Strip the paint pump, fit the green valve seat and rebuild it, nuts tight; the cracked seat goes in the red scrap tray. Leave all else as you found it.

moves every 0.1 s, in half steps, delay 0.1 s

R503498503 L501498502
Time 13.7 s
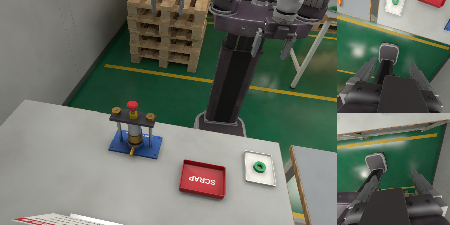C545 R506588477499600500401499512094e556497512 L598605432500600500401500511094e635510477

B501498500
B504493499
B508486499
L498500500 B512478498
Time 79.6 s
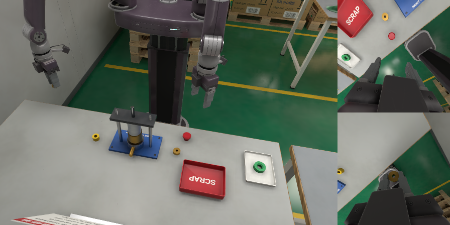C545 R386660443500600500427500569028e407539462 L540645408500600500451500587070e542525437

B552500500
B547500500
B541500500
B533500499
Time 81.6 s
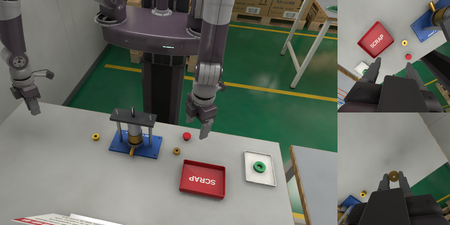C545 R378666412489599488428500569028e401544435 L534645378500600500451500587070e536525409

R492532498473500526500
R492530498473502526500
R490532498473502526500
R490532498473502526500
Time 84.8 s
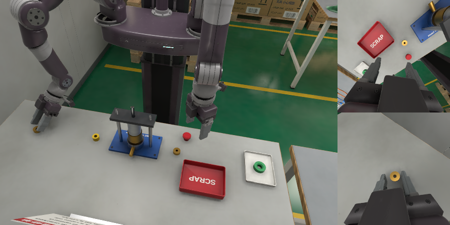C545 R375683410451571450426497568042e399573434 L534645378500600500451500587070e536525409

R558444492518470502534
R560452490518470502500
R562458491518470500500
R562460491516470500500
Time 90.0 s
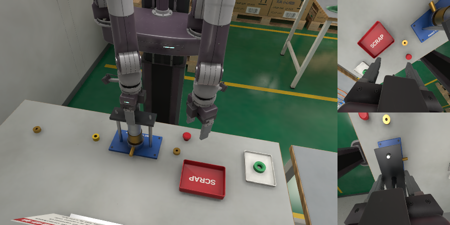C545 R478648394500600500481500402056e469530425 L535645378500600500451500587070e536525409

R499424504
R497412503
R491410502
R470426497
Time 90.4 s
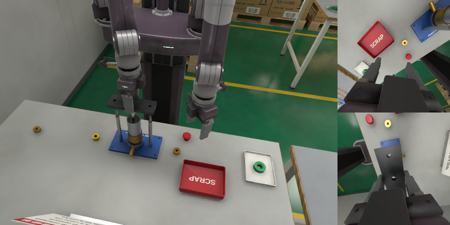C545 R477630394500600500481500402056e465517435 L535645378500600500451500587070e536525409

R444450492
R418486488
R403522484
R399544483
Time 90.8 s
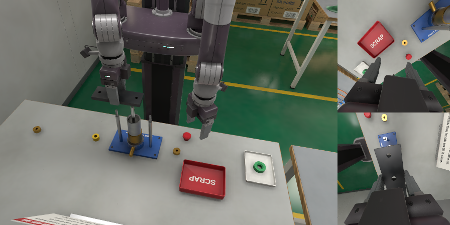C545 R461626392500600500481501402056e456515435 L535645378500600500451500587070e536525409

R403554484
R406560487
R408562488
R410564488
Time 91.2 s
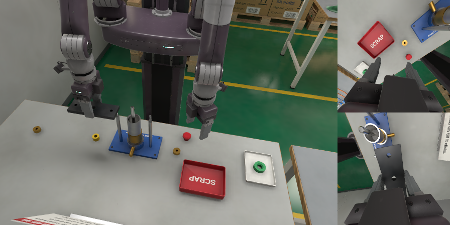C545 R444638389500600501481501402056e448521428 L534645378500600500451500587070e536525409

R413566487
R413568487
R412568489
R412570489
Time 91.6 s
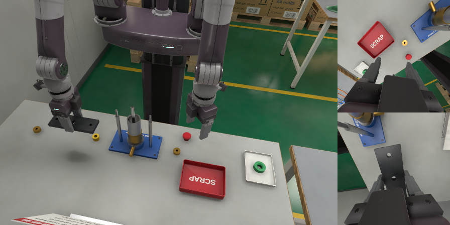C545 R423654385500600501481501402056e432537419 L534645378500600500451500587070e536525409

R415570487
R418570488
R418572488
R418574488
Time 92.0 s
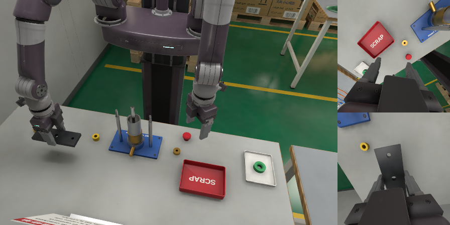C545 R405670382500600501481501402056e420554416 L534645378500600500451500587070e537525409

R422574489
R432572491498500501500
R448566495
R471550499
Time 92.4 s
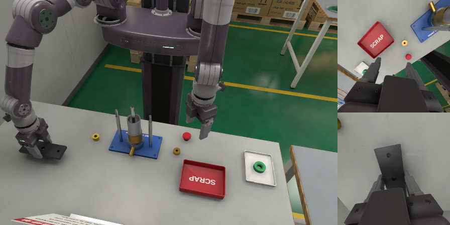C545 R390686380500600501481501402056e411573416 L534645378500600500451500587070e537525409

R492530500
R502514500
R502502500
hold
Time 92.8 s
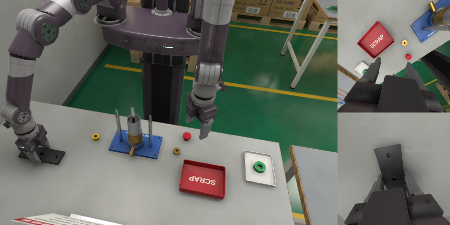C545 R389691380500600500481500402056e411578417 L534645378500600500451500587070e536525409

hold
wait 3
R503496503
hold
hold
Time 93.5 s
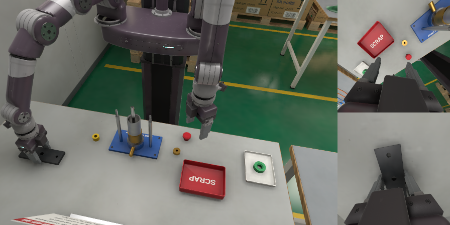C545 R389691380500600500481500402056e411578417 L534645378500600500451500587070e536525409

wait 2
R502500500500500500520
hold
R501498502
hold
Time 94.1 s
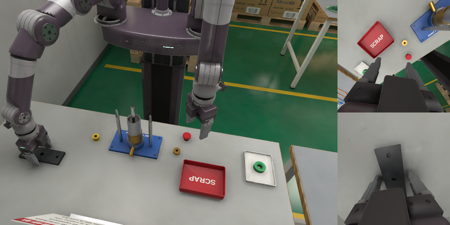C545 R389691380500600500481500402076e411579417 L534645378500600500451500587070e536525409

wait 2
R501496502
R501482502
R505464503
R521440505
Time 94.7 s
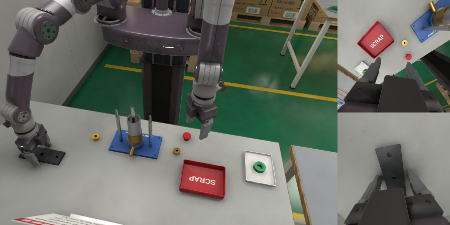C545 R389689380500600500481500402076e411577417 L534645378500600500451500587070e536525409

R541422508500500500460
R559416510500500500460
R575422514500500498460
R583428516
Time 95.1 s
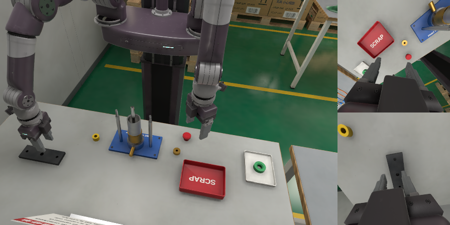C545 R401671381499600499481499402035e418555416 L534645378500600500451500587070e536525409

R584430517502500499500
R586434517
R590436520
R590438518
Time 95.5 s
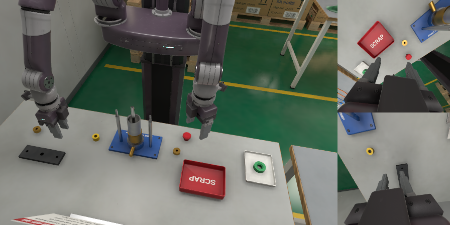C545 R417659384499600500481500402034e427543418 L534645378500600500451500587070e536525409

R590438518
R592440519
R594442519
R592444519
